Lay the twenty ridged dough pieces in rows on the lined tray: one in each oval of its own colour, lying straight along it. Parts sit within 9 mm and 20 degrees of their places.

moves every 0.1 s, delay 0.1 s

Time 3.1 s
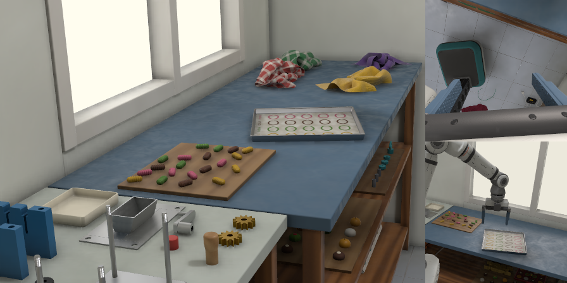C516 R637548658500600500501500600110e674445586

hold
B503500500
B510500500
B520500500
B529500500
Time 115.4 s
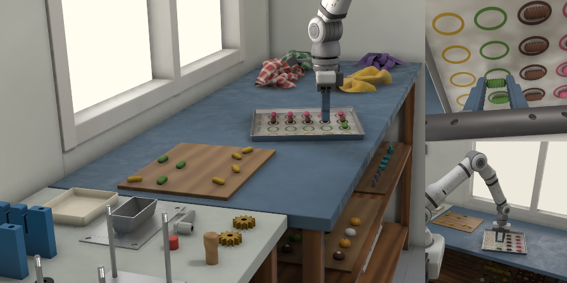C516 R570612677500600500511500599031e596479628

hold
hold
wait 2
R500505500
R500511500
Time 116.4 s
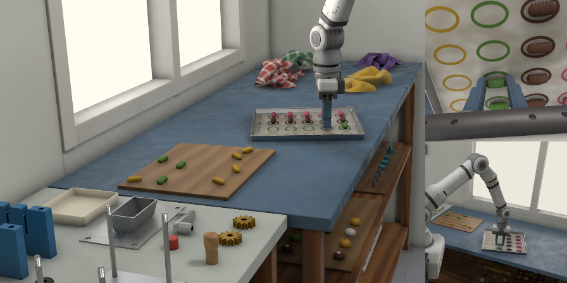C516 R570617677500600500511500599031e595482631

hold
hold
hold
hold
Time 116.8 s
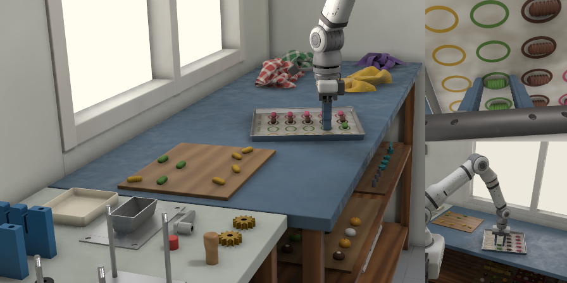C516 R570618677500600500511500599041e595482631

R500500500
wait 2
R500488500
R498476499
R490471493
R479475485500501500500
R465482475499503499500
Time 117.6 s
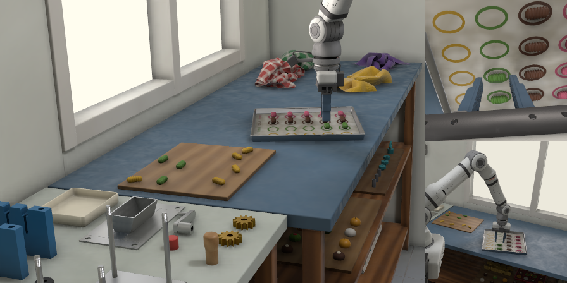C516 R569610676499600500511500599041e596478627

R457486469
R452492466500503500500
R451497466500503500500
R451500465500503500500
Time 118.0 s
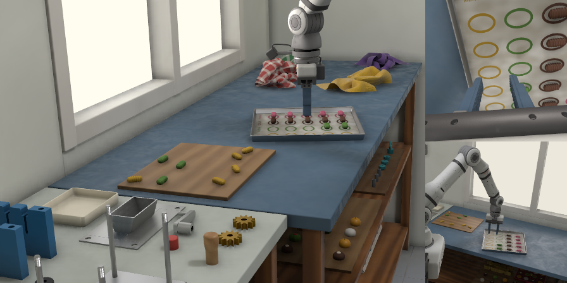C516 R553604664500600500514500599041e589474618

R451500465500503500500
R451500465500503501500
R451500465500503501500
R452500465499503501500
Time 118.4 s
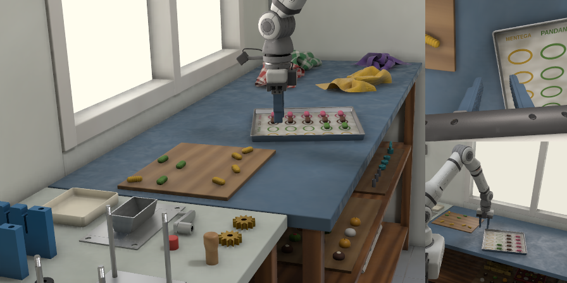C516 R534604649500600501519499598041e578475610

R451499466499503500500
R452500466500503500500
R451500466500503500500
R451500465500503501500
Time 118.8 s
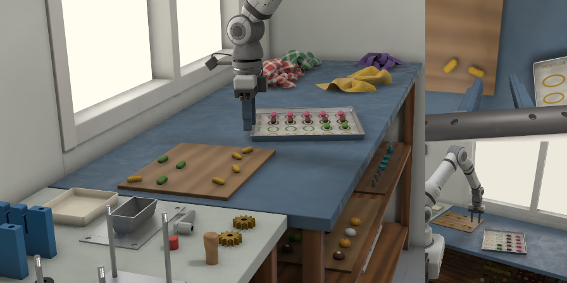C516 R515604635501600500523500597041e568479601

R451500465500503501500
R451501465500503501500
R452503466499503500500
R454506468499503500500
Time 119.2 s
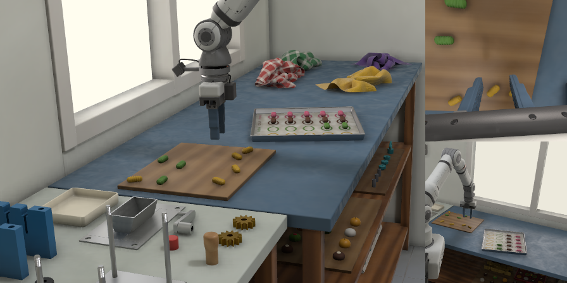C516 R495604620500600500527500596041e559485592

R458508470500503500500
R468508477500503501500
R479507484500502501500
R490504493
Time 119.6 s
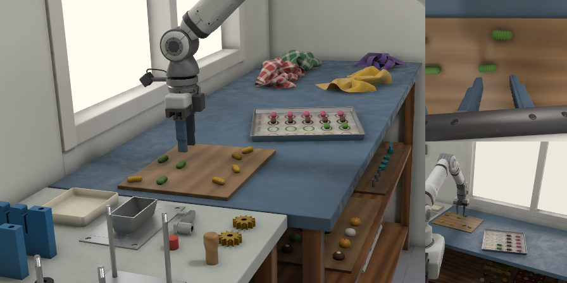C516 R479607608501600500531500595041e550494586

hold
hold
hold
hold
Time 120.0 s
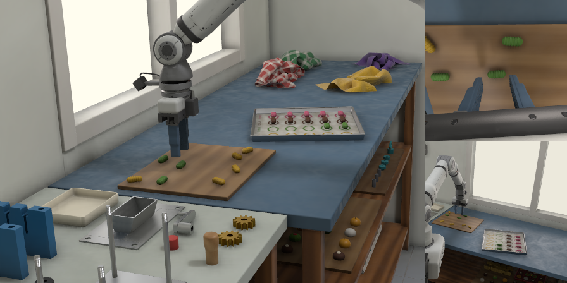C516 R476608606500600500532500595041e549496584

hold
R500508500500502500500
R500515500500504500500
R500519500
R500515500
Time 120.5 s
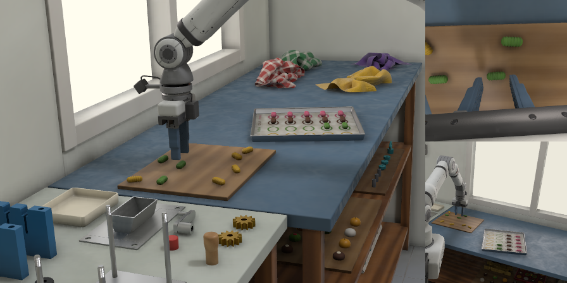C516 R476611606500600500534500594041e548498585

R501510500
R501506500
R500503500
hold
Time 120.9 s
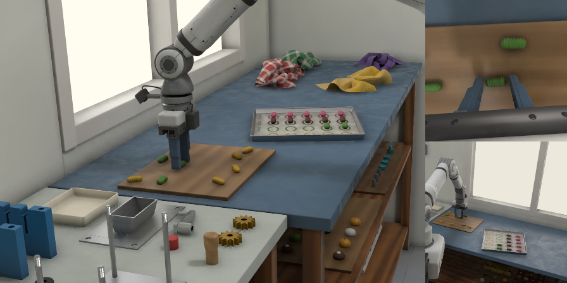C516 R476616606500600500535500594041e547501585

hold
R501499500500500500497
hold
R500500500500500500496
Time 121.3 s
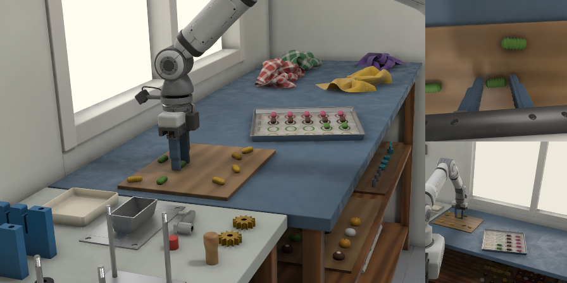C516 R476616606500600500535500594041e547501585

R500500500
R500500500500500500497
hold
R500499500500500500497
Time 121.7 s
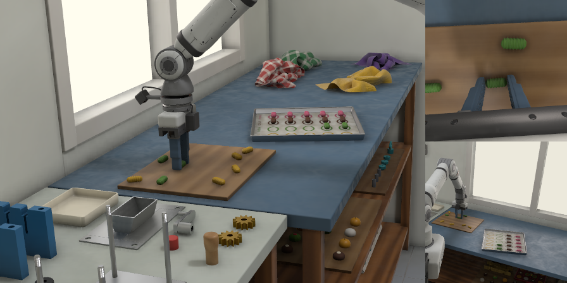C516 R476616606500600500535500594034e547501585

hold
R500500500
hold
hold
R501490500
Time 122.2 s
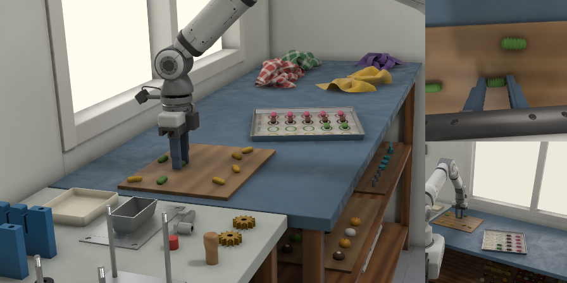C516 R476616606500600500535500594032e547501585

R502480502
R509474508500499500500
R519477515500498500500
R530483525500497500500
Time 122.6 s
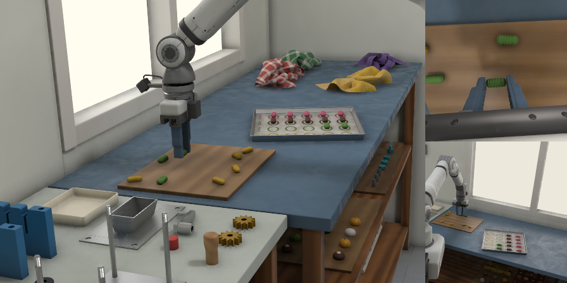C516 R477610607500600500535500594031e549497585

R538487531500497500500
R542493535500497500500
R543497535500496500500
R543499535500496500500
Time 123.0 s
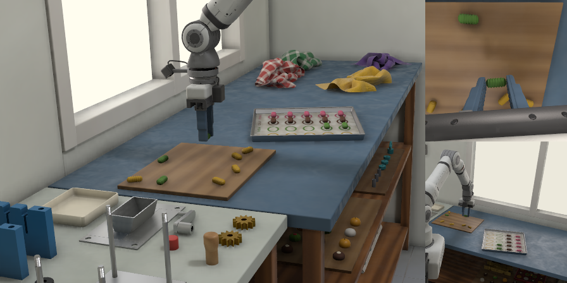C516 R493605621500600500530500595031e557487592

R543499536500496499500
R543499536500497499500
R544500535500497500500
R543500535500497500500
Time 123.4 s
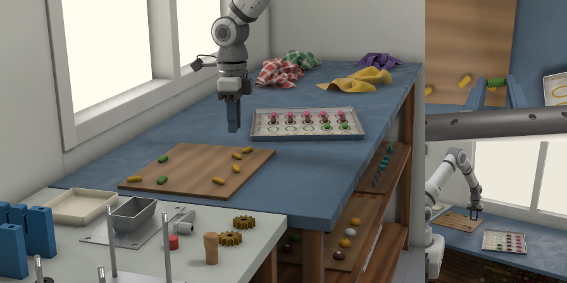C516 R508604634500600500526500597031e565482600

R543500536500496500500
R542500536501496500500
R543500535501497499500
R544499535500497499500
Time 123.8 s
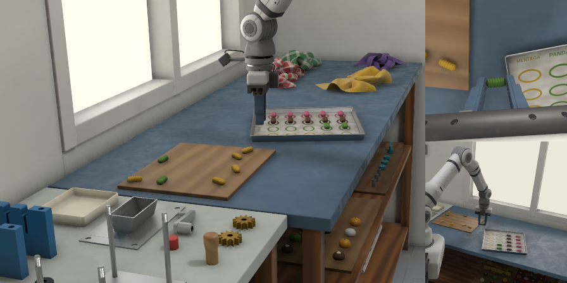C516 R527605650499600500520500598031e574478609

R543500536500497500500
R543503536500496500500
R543506535500496500500
R541510533500497499500
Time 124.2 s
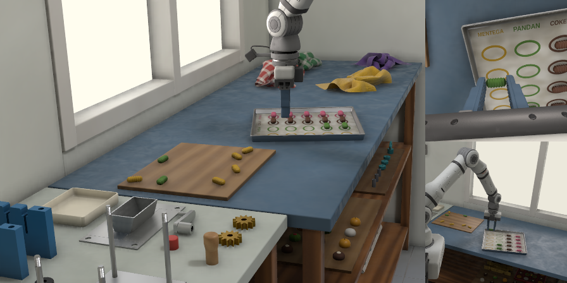C516 R544605665500600500515501599031e583477617

R537514530501497500500
R528516523501497500500
R519515515500498500500
R509510508500499499500
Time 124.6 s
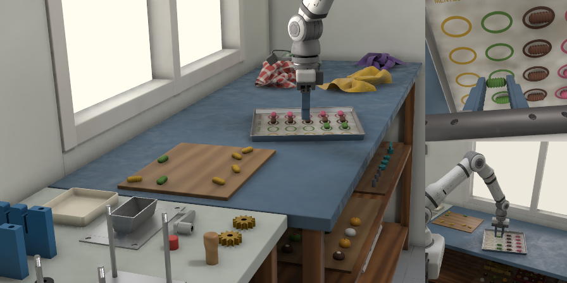C516 R557611677499600500511500599031e590481626

hold
hold
hold
hold
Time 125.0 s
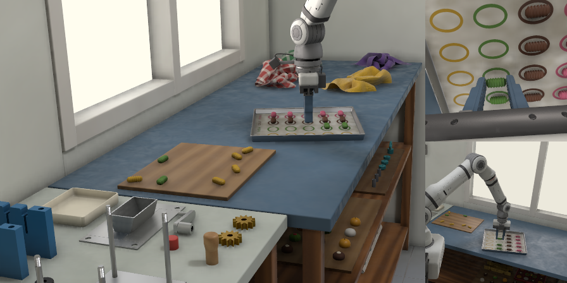C516 R558613678500600500511500599031e590483628

R500505500
R500510500
R500513500
R500510500
R500506500
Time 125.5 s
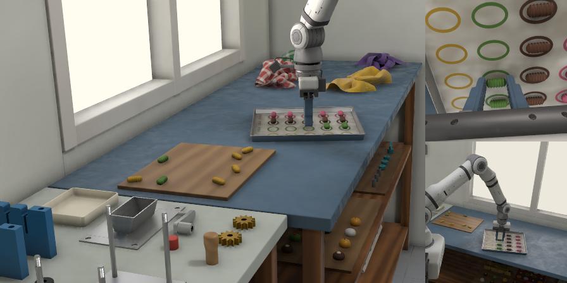C516 R558616678500600500511500599031e589485630

R500503500500500500510
hold
hold
hold
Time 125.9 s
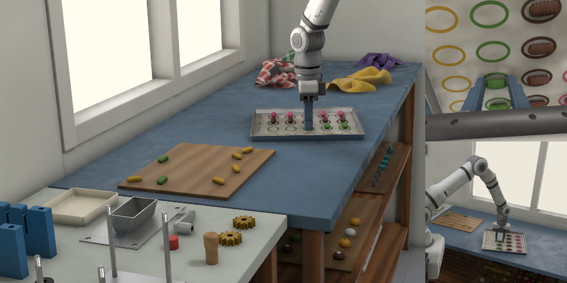C516 R558618678500600500511500599040e589486630

hold
hold
R500488500
R498476499
R490471494501501501500
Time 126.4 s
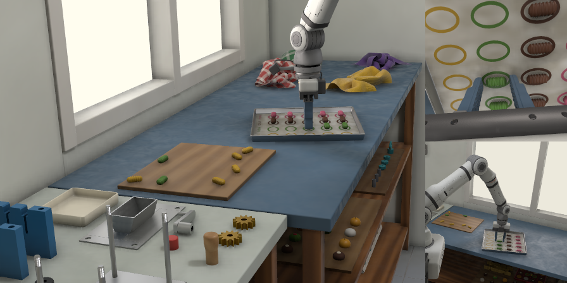C516 R558615678500600500511500599041e589485630

R480475486500502500500
R466481479500503500500
R457486475500504500500
R453492472500505500500
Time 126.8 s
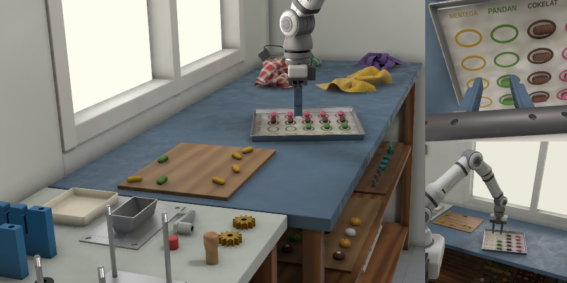C516 R549606672500600500514500599041e588479623

R452497471500504500500
R452500470499504500500
R452500470499504500500
R452500471500505500500
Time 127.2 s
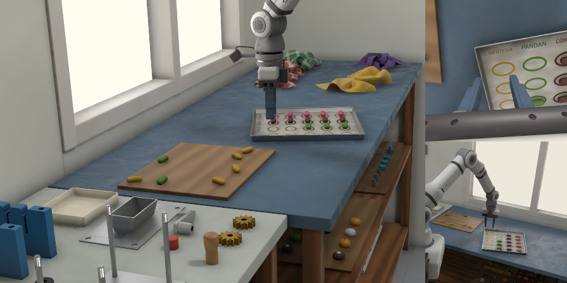C516 R530604659500600500520500598041e578480615

R452500471500505501500
R451500471500504501500
R452499471500504500500
R452500470500504500500
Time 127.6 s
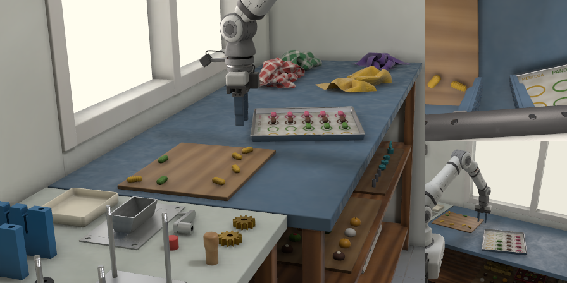C516 R511604647500600500526500597041e568484608

R452500470500504501500
R452500471500504501500
R452500471500505500500
R452502470500505500500
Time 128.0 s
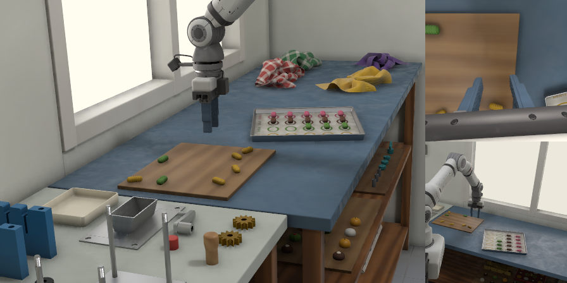C516 R494604636500600500531500595041e559490600

R452503471500504500500
R455505473500504501500
R459507475500504501500
R468508480500504501500
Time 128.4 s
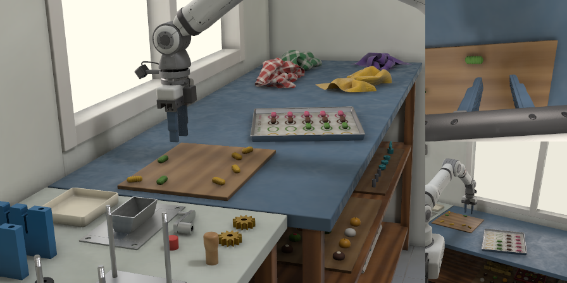C516 R473606622500600500538499593041e550501594

R478507487
R490505494
R497502498499501500500
hold
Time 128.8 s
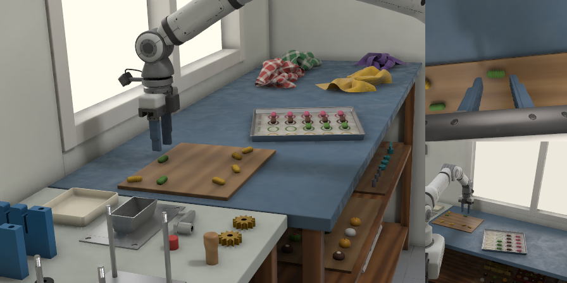C516 R465608617500600500540500591041e545510590

R500499501
hold
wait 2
R500508500500502500500
R500515500500504500500
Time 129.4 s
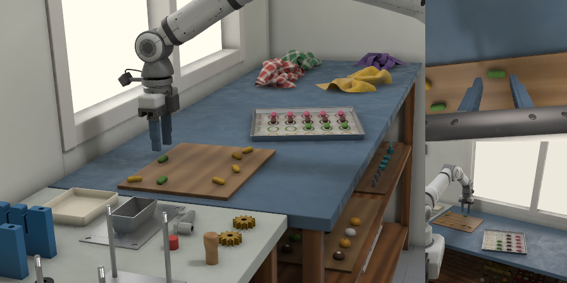C516 R465608617500600500541500591041e545510590

R501518500500504500500
R500515500
R500510500
R500507500
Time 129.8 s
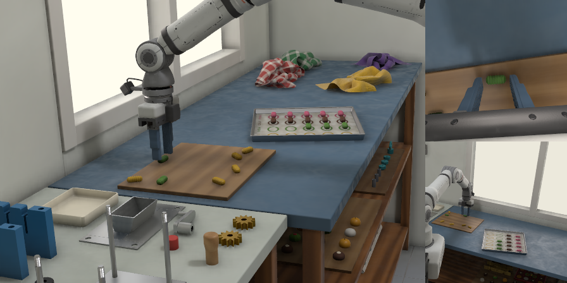C516 R465614617500600500545500589041e544514591

hold
hold
hold
R500500500500500500497
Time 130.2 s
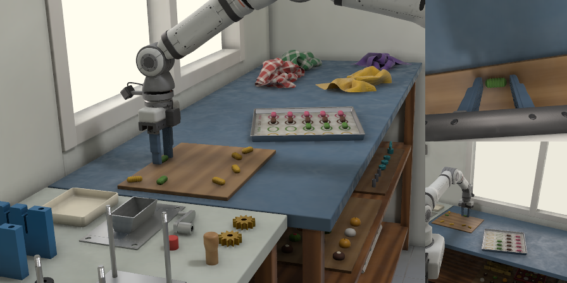C516 R465616618500600500545500589041e543515591

R500500500500500500496
hold
R500499500500500500497
hold
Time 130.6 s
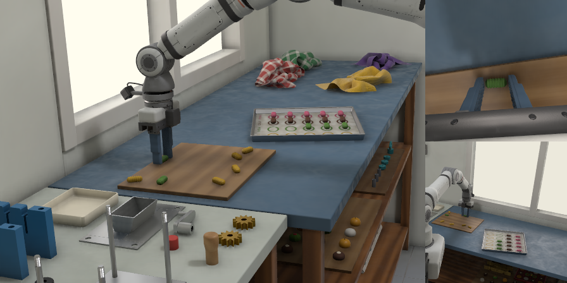C516 R465616618500600500545500589037e543515591

R501500500500500500497
R501500500
hold
hold
hold
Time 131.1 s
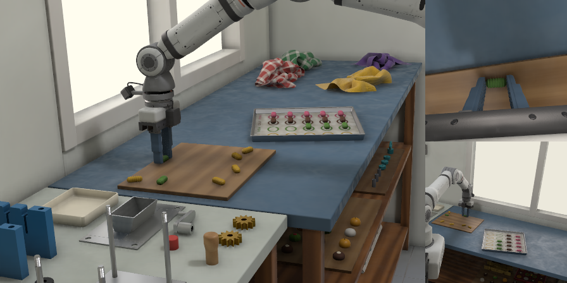C516 R465616618500600500545500589032e543515591

R500490500
R502479501
R510474507501498501500
R521477514500497500500
R533483524500496500500
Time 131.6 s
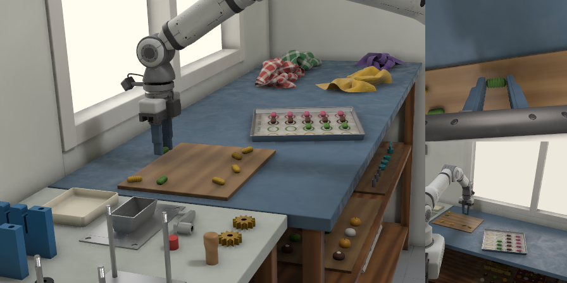C516 R467610618500600500544500590032e545510591

R541487530500495500500
R546492533500494500500
R547496533500494500500
R548499534500495500500
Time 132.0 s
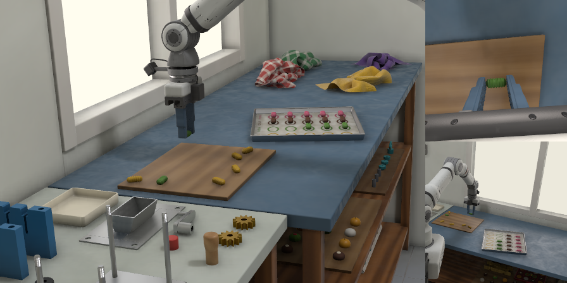C516 R482605630499600500538500592032e553497597

R548500534500495499500
R548499534500495499500
R547500534500494500500
R547500533500494500500
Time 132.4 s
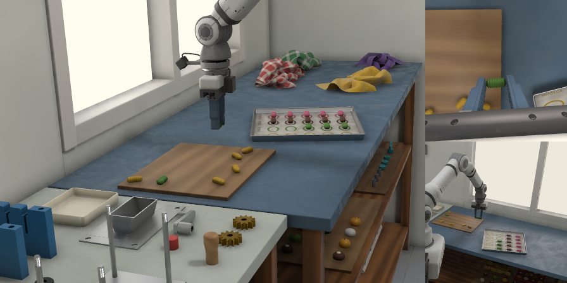C516 R500605644500600500531500595032e562489605

R547500533500494500500
R547500534500495499500
R547500534500495499500
R548502534501495500500
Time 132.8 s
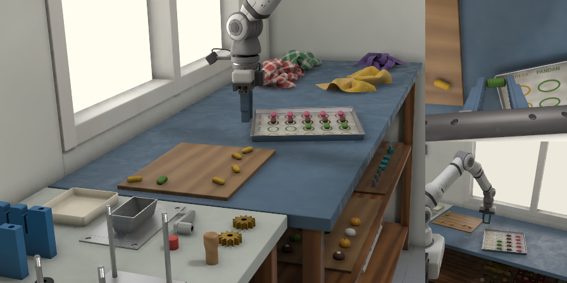C516 R519605658500600499523501597032e572484613

R547505533501494500500
R545510532500494500500
R540514529500495499500
R531517522500496499500
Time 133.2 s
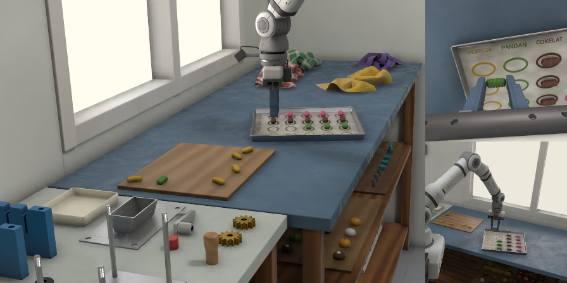C516 R537607672499600500515500599032e581483622

R521515514500496500500
R510509507
R504504503
hold
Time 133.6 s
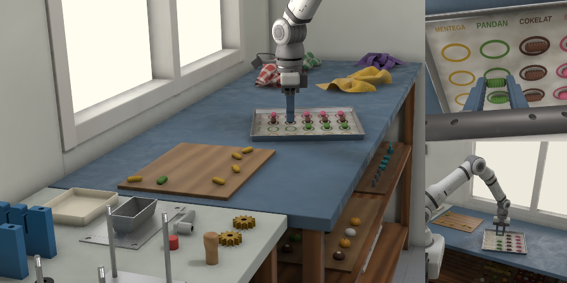C516 R547612679499600499510501599032e585487628

hold
hold
R500505499
R500510499
R500513500
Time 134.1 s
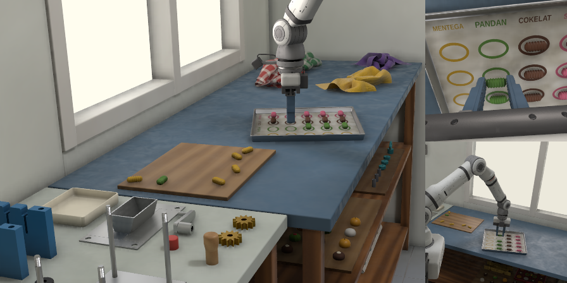C516 R547613679500600500510500599032e585487628

R499509501
R500506500
R500503500501500500509
hold
